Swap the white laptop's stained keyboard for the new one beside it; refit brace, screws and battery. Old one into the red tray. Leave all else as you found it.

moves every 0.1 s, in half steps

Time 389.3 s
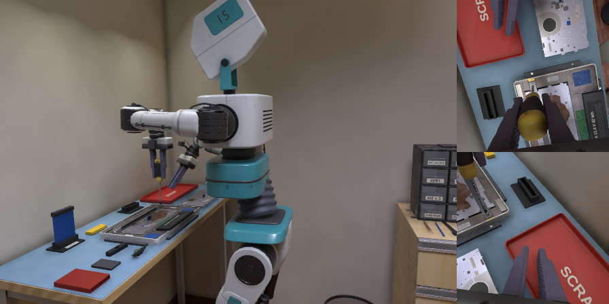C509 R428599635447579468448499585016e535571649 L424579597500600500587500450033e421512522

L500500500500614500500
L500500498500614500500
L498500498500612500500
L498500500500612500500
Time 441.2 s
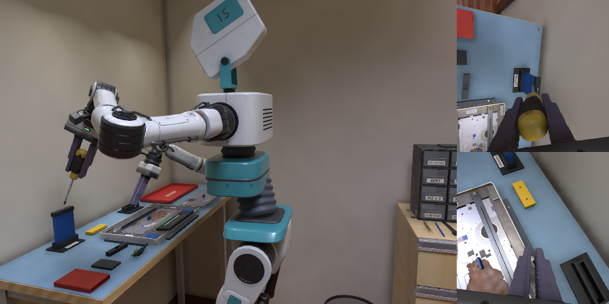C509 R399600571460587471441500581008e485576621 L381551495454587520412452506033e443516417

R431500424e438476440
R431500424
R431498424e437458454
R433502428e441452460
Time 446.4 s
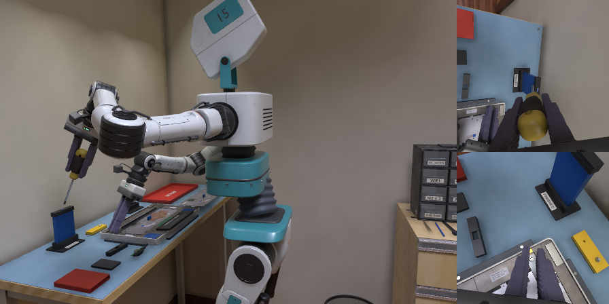C509 R396609522459587471441500581008e466565602 L381551495454587520412452506033e444516417

hold
hold
R500498500
R500494500
R500492500
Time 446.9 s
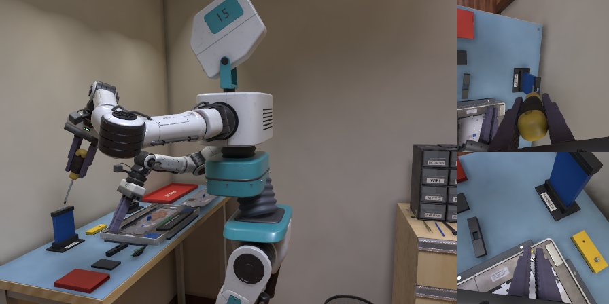C509 R396608522459587471441500581008e466565602 L381551495454587520412452506033e444516417

R500494500
hold
hold
hold
R500482500
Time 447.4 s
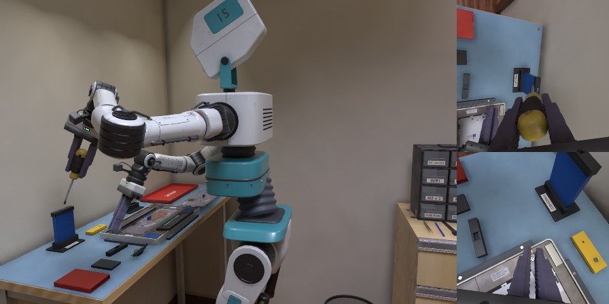C509 R396608522459587471441500581008e466564602 L381551495454587520412452506033e444516417

R494466502
R469466516
R440476532
R417488545
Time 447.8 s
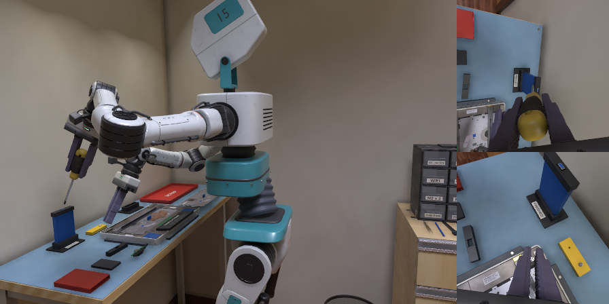C509 R389601526460587471441500581008e462560602 L381551495454587520412452506033e444516417

R411498550
R423514543
R442528532
R467536516
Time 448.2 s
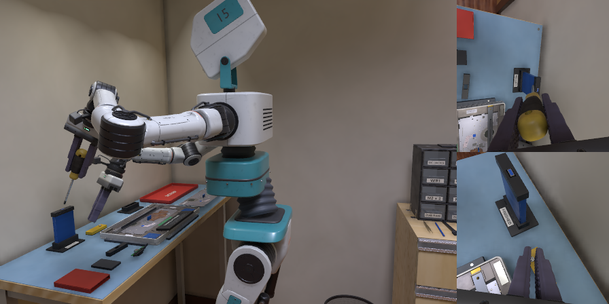C509 R372604535460587471441500581008e458553601 L381551495454587520412452506033e444516417

R488534505
R500520500
R502506500
hold
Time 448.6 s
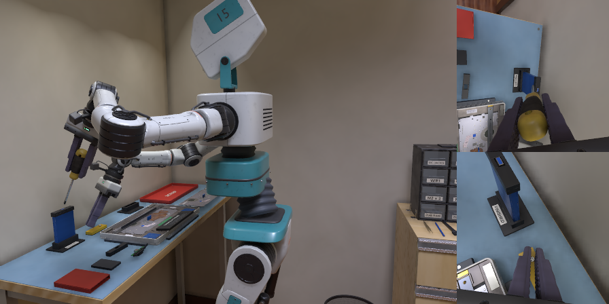C509 R371608536459587471441500581008e458554600 L381551495454587520412452506033e444516417

hold
R502506498
R502510498
R502512498
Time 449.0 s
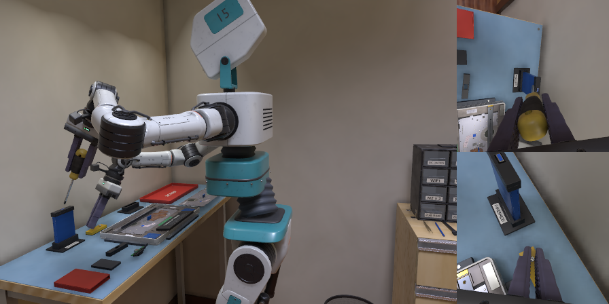C509 R371610536459587471441500581008e459555600 L381551495454587520412452506033e444516417

R502512498
hold
hold
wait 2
R500502502500500500510
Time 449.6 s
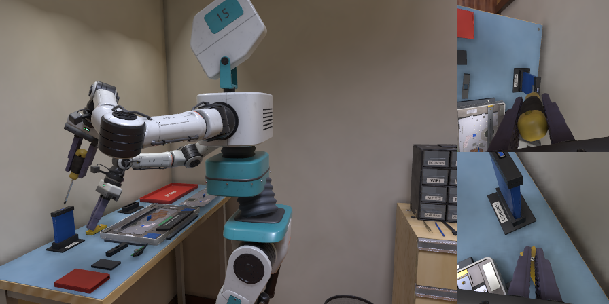C509 R371611535459587471441500581008e459555599 L381551495454587520412452506033e444516417

R500502502500500500508
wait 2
R498502502
hold
R498500502
